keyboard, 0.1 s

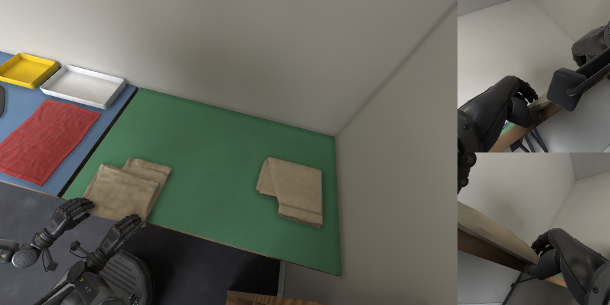R -274 873 217, 56 46 69, 29 -89 36, 27, tips 15 24 125, 21 66 126, 4 66 126, -13 66 122, -28 90 109. L -452 872 259, 57 46 69, -29 89 -35, 27, tips 15 -25 125, 21 -66 126, 4 -66 126, -12 -66 122, -27 -69 109. Base. Camera 885, 9 84 54, 99 -11 0

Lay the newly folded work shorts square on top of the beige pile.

R> d1 r3 w2 k1 j1 x9 thumb 0 2 0 index 0 -2 0 middle 0 -1 0 ring 0 -1 0 L> r3 w2 x9 thumb 0 -2 0 index 0 2 0 middle 0 1 0 ring 0 1 0 little 0 1 0
